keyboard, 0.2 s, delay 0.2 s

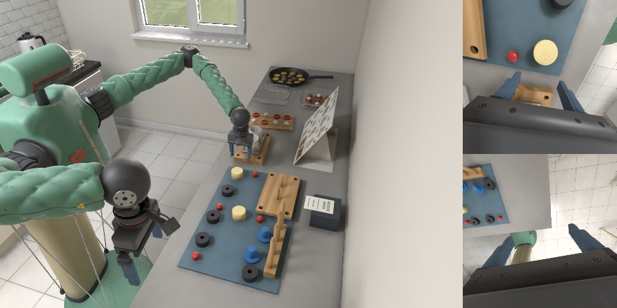R -197 588 427, 0 100 0, -21 0 -98, 110. L 20 933 1231, 0 100 0, -94 0 33, 74. Base. Camera 1900, -2 60 80, 100 3 0

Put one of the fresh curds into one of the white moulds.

L> a3 f14 s7
